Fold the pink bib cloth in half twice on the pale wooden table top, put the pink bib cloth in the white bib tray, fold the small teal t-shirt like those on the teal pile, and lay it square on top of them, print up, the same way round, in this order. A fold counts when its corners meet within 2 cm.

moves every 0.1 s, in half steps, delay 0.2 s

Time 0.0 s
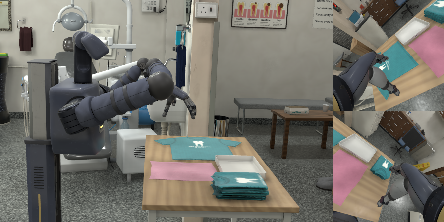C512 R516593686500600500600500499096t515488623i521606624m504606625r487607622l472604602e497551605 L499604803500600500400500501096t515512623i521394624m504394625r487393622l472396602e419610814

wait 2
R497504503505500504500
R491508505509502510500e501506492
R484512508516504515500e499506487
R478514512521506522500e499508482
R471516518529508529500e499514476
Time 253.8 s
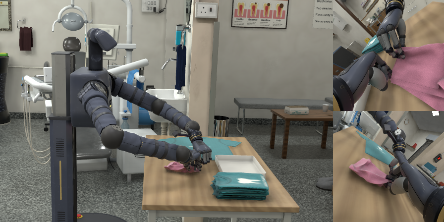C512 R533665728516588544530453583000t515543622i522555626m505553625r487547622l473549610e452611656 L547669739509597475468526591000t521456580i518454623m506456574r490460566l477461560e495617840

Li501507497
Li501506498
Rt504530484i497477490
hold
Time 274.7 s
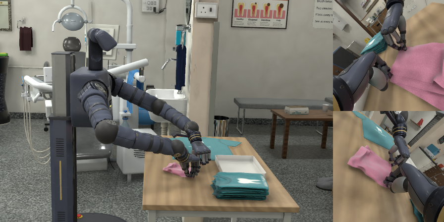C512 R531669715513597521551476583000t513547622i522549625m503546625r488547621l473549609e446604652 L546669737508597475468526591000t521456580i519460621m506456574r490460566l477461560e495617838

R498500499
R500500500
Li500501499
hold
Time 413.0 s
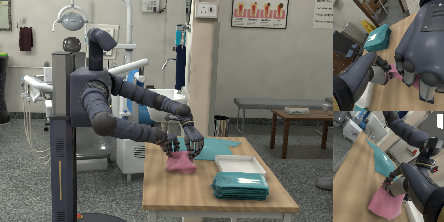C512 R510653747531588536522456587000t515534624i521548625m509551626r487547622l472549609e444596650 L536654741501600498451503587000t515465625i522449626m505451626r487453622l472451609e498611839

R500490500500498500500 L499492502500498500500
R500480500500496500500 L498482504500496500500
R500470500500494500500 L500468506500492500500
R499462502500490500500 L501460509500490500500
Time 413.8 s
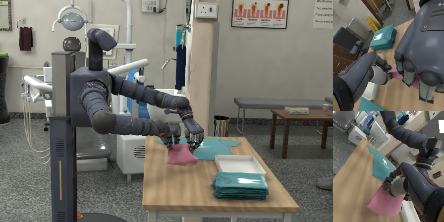C512 R510642747527588539513456589000t515534624i521548625m509551626r487547622l472549609e444594649 L536642744502600498442503581000t515465625i522449626m505451626r487453622l472451609e499606842

R510454508500478500500 L508454527500478500500
R513456510500478500500 L511458531500480500500e506472517
R514462512500480500500 L513460531500480500500
R514468514500482500500 L509468530502482501500
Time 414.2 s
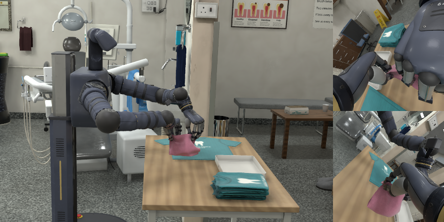C512 R512631749520588543498456590000t515534624i521548625m509551626r487547622l472549609e450593651 L538632750503600497429504571000t514465624i522449626m505451626r487453622l472451609e501601845

R511476511500486500500 L508476523502488501500
R508482507500492500500 L507484516500492500500
L503492508t506462481
hold
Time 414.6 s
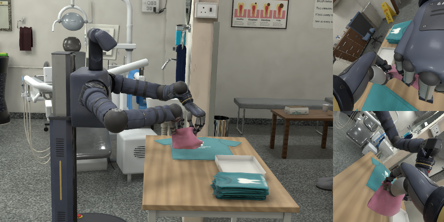C512 R514626751515588545489456589000t515534624i521548625m509551626r487547622l472549609e456593654 L540626755503600498422503563000t514465624i522449626m505451626r487453622l472451609e501598848

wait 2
R500500500
hold
B504500496
B516500485
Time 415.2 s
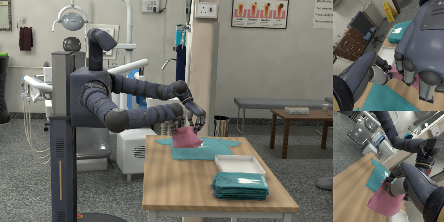C512 R514626751515588545489456589000t515534624i521548625m509551626r487547622l472549609e456593654 L540626755503600498422503563000t514465624i522449626m505451626r487453622l472451609e501598848

B531499470
R508504497 B544498458
L506506496 B550498453
B550498454
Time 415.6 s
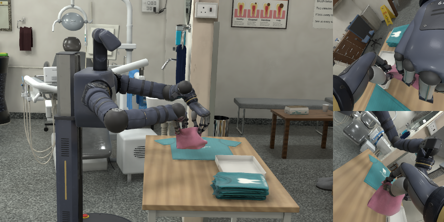C512 R523625742519588543496457590000t515534624i521548625m509551626r487547622l472549609e457593649 L549626744503600497428504569000t514465624i522449626m505451626r487453622l472451609e518598839

B544498459
B532499469
B516500485
L496494505
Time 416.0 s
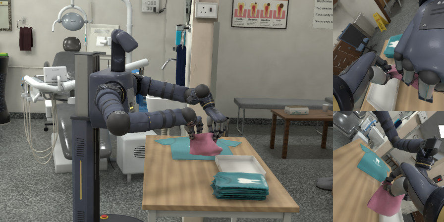C512 R536626725524588541508456590000t515534624i521548625m509551626r487547622l472549609e459593642 L563627724502600498437503577000t514465624i522449626m505451626r487453622l472451609e543598823

hold
hold
hold
hold
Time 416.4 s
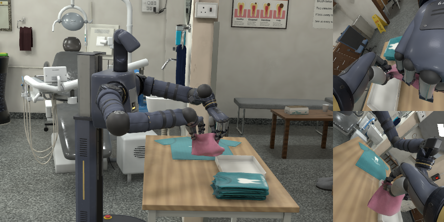C512 R536625725525588541508456590000t515534624i521548625m509551626r487547622l472549609e459593642 L562626724502600497437504578000t514465624i522449626m505451626r487453622l472451609e544598823

hold
R506498507 L506498507
R518498509500498500500 L517498511500498500500
R530500512 L531500515
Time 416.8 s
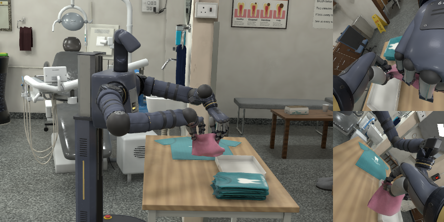C512 R537625725525588541508456590000t515534624i521548625m509551626r487547622l472549609e460594642 L563626724502600497437503578000t514465624i522449626m505451626r487453622l472451609e544598823

R540500514500496500500 L538500518500496500500
R546500519 L545500523500496500500
R552500521500496500500 L550500525500496500500
R555500518500494500500 L556502523500494500500
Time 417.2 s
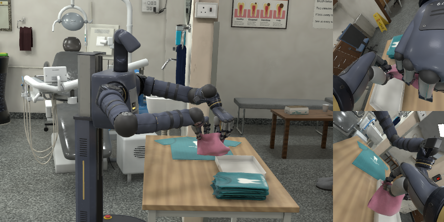C512 R545625728523588541506456590000t515534624i521548625m509551626r487547622l472549609e469595645 L571626728502600498435503576000t514465624i522449626m505451626r487453622l472451609e545597826

R554500516500494500500 L556500521500494500500
R555500514501496498500 L555500518500496500500
R556500512501496498500 L554500516500496500500
R561502510 L560502512500496500500
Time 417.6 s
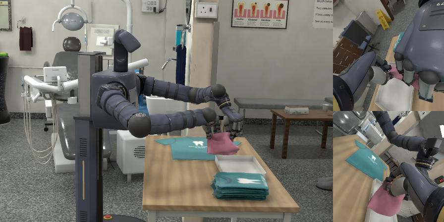C512 R557626732521588543502456590000t515534624i521548625m509551626r487547622l472549609e481597652 L584626732502600498432503574000t514465624i522449626m505451626r487453622l472451609e545597827

R566504507 L565506509
R566510507500498500500 L568510508501498498500
R564514507 L564512507499498497500
R552518506 L549516507
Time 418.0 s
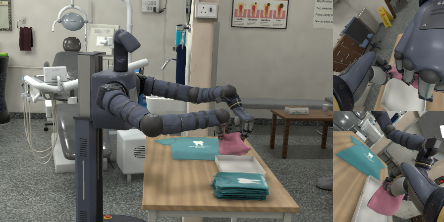C512 R572627734520588544500455590000t515534624i521548625m509551626r487547622l472549609e493598660 L598627735502600498431502572000t514465624i522449626m505451626r487453622l472451609e545596823

R535522505498500499500 L534524507500498500500e498500488
R517536505 L517536505e497510497
R507550505 L507548505e497522503
R501558507 L501558507e497526507
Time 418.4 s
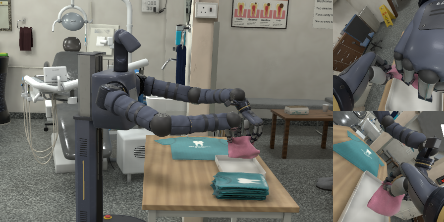C512 R580632735520588543500456590000t515534624i521548625m509551626r487547622l472549609e500601668 L606633736502600498430503571000t514465624i522449626m505451626r487453622l472451609e544597820

R500556511 L502558512e495530511
R499552523 L499554523e495532524
R501548535 L501546535
R500544543 L500542541
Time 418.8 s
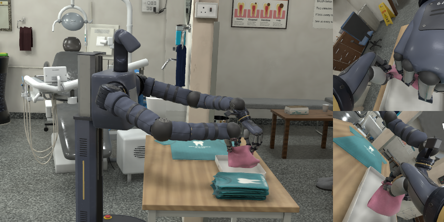C512 R580645738520588543500456590000t515534624i521548625m509551626r487547622l472549609e500606670 L606646739502600498430503571000t514465624i522449626m505451626r487453622l472451609e543603823

R499542540 L500542543
R500534537 L500536537
R500530532 L498530532
R498522525 L498522525
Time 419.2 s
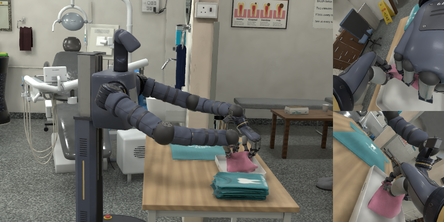C512 R580654747520588543500456590000t515534624i521548625m509551626r487547622l472549609e502611675 L607655748502600498430503571000t514465624i522449626m505451626r487453622l472451609e542609831

R498516516 L500516517
R499508508 L499506508
L499502502
R500498500
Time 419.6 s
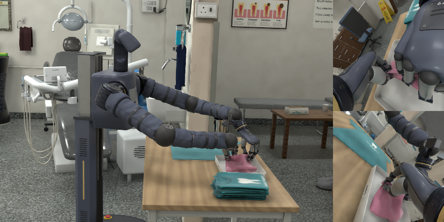C512 R580658751520588543500456590000t515534624i521548625m509551626r487547622l472549609e503613678 L606658752502600498430503571000t514465624i522449626m505451626r487453622l472451609e541611835

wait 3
L499498502
R499500502
hold
hold
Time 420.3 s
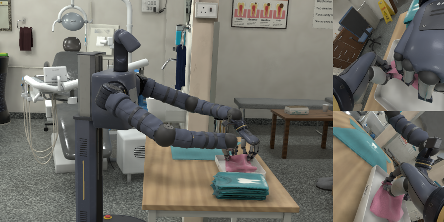C512 R580658751520588543500456590000t515534624i521548625m509551626r487547622l472549609e503613678 L606658752502600498430503571000t514465624i522449626m505451626r487453622l472451609e541611835

R500500500
hold
R499500502 L501502503
R500504504 L500504506
R500508511 L498508510
R498510514 L498510514
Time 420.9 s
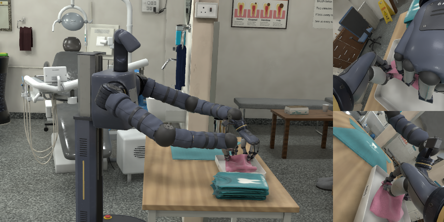C512 R580658751520588543500456590000t515534624i521548625m509551626r487547622l472549609e503613678 L606659753502600498430503571000t514465624i522449626m505451626r487453622l472451609e541611836

R498512516 L499512519
R498514521 L498514521
R497516523 L497516523
R497514523 L497516523
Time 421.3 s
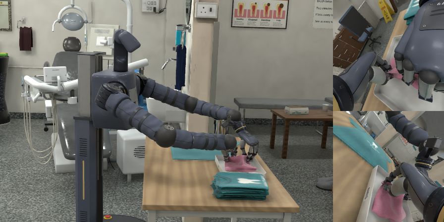C512 R580661755520588543500456590000t515534624i521548625m509551626r487547622l472549609e504615680 L606661756502600498430503571000t514465624i522449626m505451626r487453622l472451609e540613839

R497514523 L497514523
R498512521 L498510521
R498508516 L498508516
R499506513 L499506513
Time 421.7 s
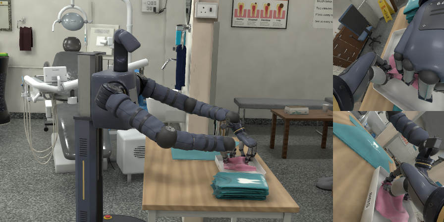C512 R579664760520588543500456590000t515534624i521548625m509551626r487547622l472549609e505617683 L606664761502600498430503571000t514465624i522449626m505451626r487453622l472451609e539615843

R499504508 L499504508
hold
hold
L500500500
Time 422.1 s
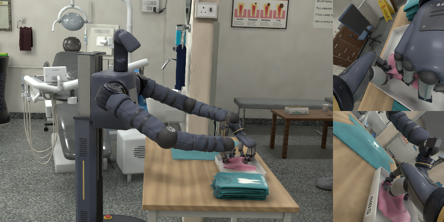C512 R579665762520588543500456590000t515534624i521548625m509551626r487547622l472549609e505617684 L605665763502600498430503571000t514465624i522449626m505451626r487453622l472451609e539615845

hold
Rt504533485i498484492m496490495r500502500l500502500
R500498500t502517494i499498498m496500498r500511501l499509501
Rt501497499i500515500m497513499r499519500l499519501
R500498500t501489500i500520501m499515499r499520500l500521500
R500498500t501485501i500518500m499515499r501513500l501514499
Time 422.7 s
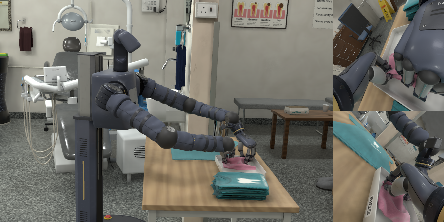C512 R579665762520588543500456590002t514537623i521553625m505555625r487556622l471558610e505617684 L605665763502600498430503571000t514465624i522449626m505451626r487453622l472451609e539615845

R500496500t500489501i500512500m499510500r501507500l501507499
Rt500496500i500504499m500505500
Ri500501500
Ri500499500
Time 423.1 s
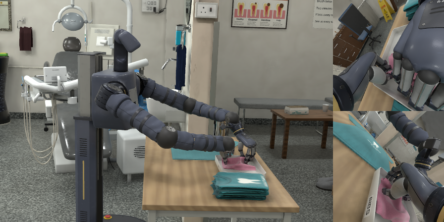C512 R579664762520588543500456590032t515523624i521571625m504570625r487570622l472572609e505617684 L605665763502600498430503571000t514465624i522449626m505451626r487453622l472451609e539615845

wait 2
Rt500501500r500497500l500498500
Rt500507499i500496499m500499500r500495500l500495500
Rt501514497i500493498m500497499
Rt501515496i500492498m500496499
Rt500495501i500503501m500501500r500504500l501504500
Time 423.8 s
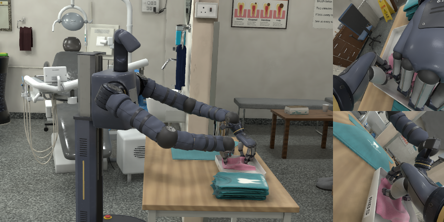C512 R579664762520588543500456590028t515527623i521568625m504570625r487567622l472569609e505617684 L605665763502600498430503571000t514465624i522449626m505451626r487453622l472451609e539615845

Rt499489503m500502501
hold
hold
R498492499
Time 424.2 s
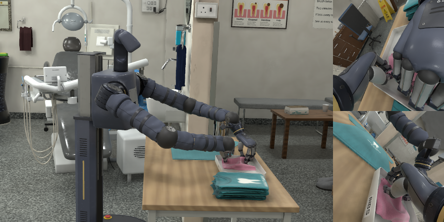C512 R579664762520588543500456590028t515526624i521569625m504569625r487570622l473572609e505617684 L605665763502600498430503571000t514465624i522449626m505451626r487453622l472451609e539615845

R499486497
R498478495
R496472494
R494470489
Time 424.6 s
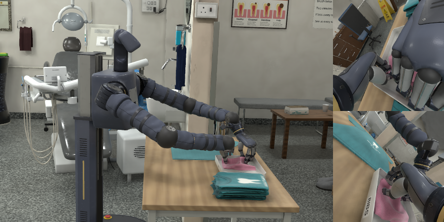C512 R579662762520588543500456590031t515524625i521569625m504570625r487570622l473572609e505615682 L605665763502600498430503571000t514465624i522449626m505451626r487453622l472451609e539615845

R491468485
R487470479
R484474476
R483478474
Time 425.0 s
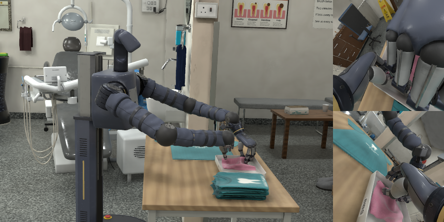C512 R577655759520588543500456590031t515524625i521569625m504570625r487570622l473572609e503612677 L605665763502600498430503571000t514465624i522449626m505451626r487453622l472451609e539615845

R484482476
R486488481
R491494485
R495498491
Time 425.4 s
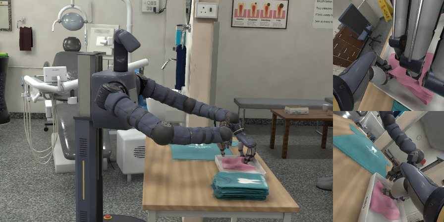C512 R574651754520588543500456590031t515524625i521569625m504570625r487570622l473572609e500610671 L605665763502600498430503571000t514465624i522449626m505451626r487453622l472451609e539615845

hold
hold
hold
R502500501497498501500t500492500i500508500m500508500r500508500l500508500
R504502502493498501500t500484500i500517500m500516500r500516500l500516500
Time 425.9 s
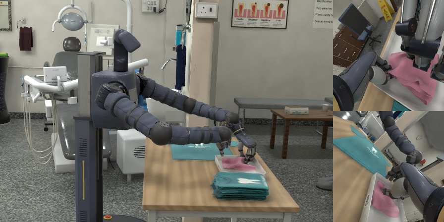C512 R573651752520588543500456590031t515524625i521569625m504570625r487570622l473572609e499610670 L605665763502600498430503571000t514465624i522449626m505451626r487453622l472451609e539615845

R506504502488500504500t500483500i500517500m500517500r500516500l500516500
R508506501484500507500r500511499
R510510502481498510500
R510512506479498509500l500501500
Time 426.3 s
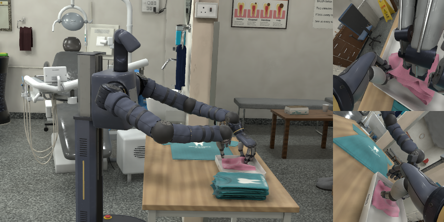C512 R574651752518591537500462593062t515509625i521586625m504586625r487586622l472589609e502606673 L605665763502600498430503571000t514465624i522449626m505451626r487453622l472451609e539615845

R510514506477498508500
R510516506477498510500
R510518506477496510500
R510518506477496508500
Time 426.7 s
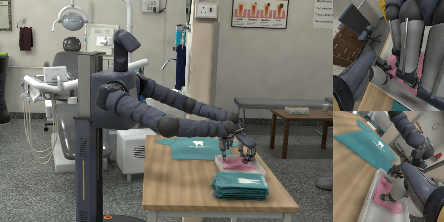C512 R576655753511597522500478597067t515506625i521588625m504588625r487588621l472590609e508601679 L605665763502600498430503571000t514465624i522449626m505451626r487453622l472451609e539615845

R510520508482498508500
R510522508487500505500
R508528507493500501500
R508528507
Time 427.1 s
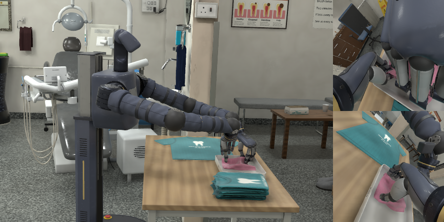C512 R578659754504600507499493600067t515506625i521588625m504588625r487588621l473590609e514599688 L605665763502600498430503571000t514465624i522449626m505451626r487453622l472451609e539615845

R505526504
R501522503500500500500
R500518500
R500514500
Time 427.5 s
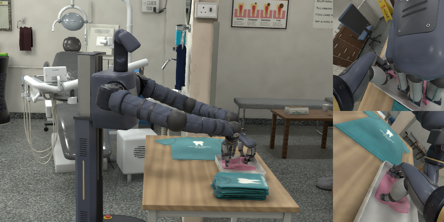C512 R579665755503600506499494600067t515506625i521588625m504588625r487588621l473590609e514601691 L605665763502600498430503571000t514465624i522449626m505451626r487453622l472451609e539615845

hold
hold
hold
R500506500498500499500
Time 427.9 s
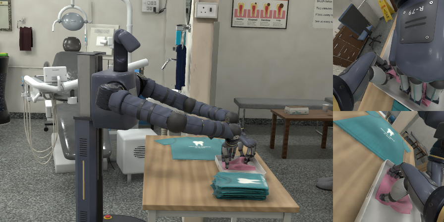C512 R579667755503600505500495600068t515505624i521588625m504588625r487588621l473590609e514602692 L605665763502600498430503571000t514465624i522449626m505451626r487453622l472451609e539615845

R498506499496500500500
R498506499
hold
Rt501501500
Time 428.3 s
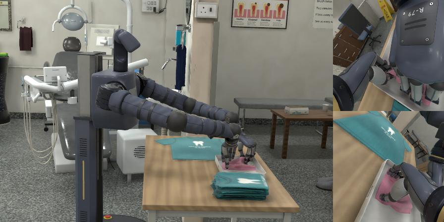C512 R579667755503600503500497600068t515505624i521588625m504588625r487588621l473590609e515601692 L605665763502600498430503571000t514465624i522449626m505451626r487453622l472451609e539615845

Ri501500500
Ri500506500m500508500r500508500
Ri500500501m500513500r501510500
Ri499500501m500512500
Ri500500501m500508500r500507500
Ri500502501m500503500r500505500
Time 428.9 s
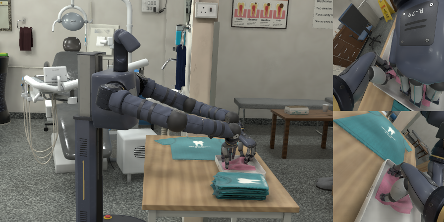C512 R579667755503600503500497600074t515506624i521590626m504599625r488597621l473590609e515601692 L605665763502600498430503571000t514465624i522449626m505451626r487453622l472451609e539615845

Ri500504500
Ri500505500r500502500
Ri500506499
hold
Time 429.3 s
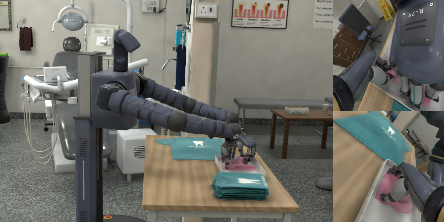C512 R579667755503600503500497600077t515506624i521594627m504602625r488602621l473590609e515601692 L605665763502600498430503571000t514465624i522449626m505451626r487453622l472451609e539615845

Ri500505499
Ri500503500
hold
Ri500502500
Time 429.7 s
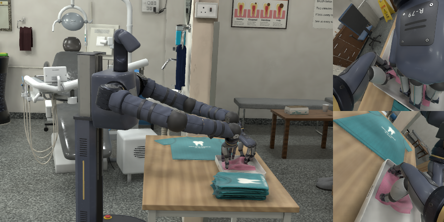C512 R579667755503600503500497600081t515506624i521600626m504602625r488603621l473590609e515601692 L605665763502600498430503571000t514465624i522449626m505451626r487453622l472451609e539615845

R500504500
R500498500
R498490499
R499478497503500499500
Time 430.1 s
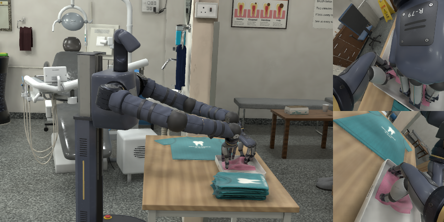C512 R579667755503600503500497600081t515506624i521601626m504602625r488603621l473590609e515601692 L605665763502600498430503571000t514465624i522449626m505451626r487453622l472451609e539615845

R498468495505500498500
R493462486508500497500
R488464476510500496500
R486470466510500496500
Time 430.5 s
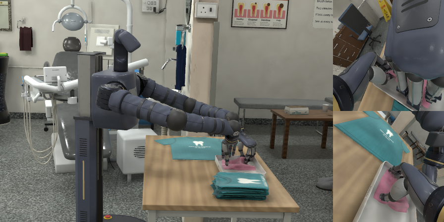C512 R578661754505600506499494600080t515506624i521601626m504602625r488603621l473590609e513599687 L605665763502600498430503571000t514465624i522449626m505451626r487453622l472451609e539615845

R484476465510500496500
R486482466510500496500
R487488469510500497500
R489494474507500499500
